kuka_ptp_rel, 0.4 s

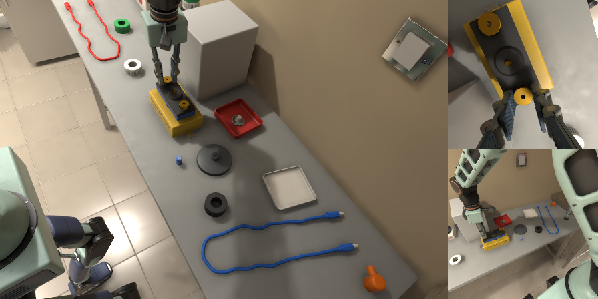R joints -28 34 0 93 0 52 129, 498 249 111, 0 0 -100, -98 18 0, 26. Torso joints 375. Base. Camera 219 -313 675, 41 40 -82, 82 -56 14

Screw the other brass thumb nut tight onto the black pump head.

PTP_REL {A1 -3.20, A2 0.18, A3 -4.45, A4 -0.07, A5 3.20, A6 0.09, A7 16.48}
GRIP(0.3)
